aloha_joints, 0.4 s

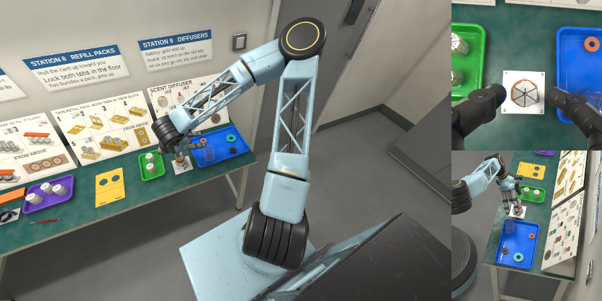R joints 47 57 82 137 78 -66 13, 603 100 157, 47 -8 -88, -12 -99 3, 46, tips 0 -36 176, 30 124 158, 0 33 178, -30 124 157. Torso joints 500. Camera 6 167 845, 54 -30 -79, -49 -87 0
[0.821, 0.991, 1.431, 2.389, 1.357, -1.158, 0.227, 0.30, 0.000, -0.036, 0.176, 0.030, 0.124, 0.158, 0.000, 0.033, 0.178, -0.030, 0.124, 0.157, 0.500]

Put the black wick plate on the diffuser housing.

[0.826, 0.984, 1.442, 2.384, 1.373, -1.156, 0.216, 0.30, 0.000, -0.037, 0.176, 0.030, 0.125, 0.157, 0.000, 0.032, 0.178, -0.030, 0.125, 0.157, 0.500]
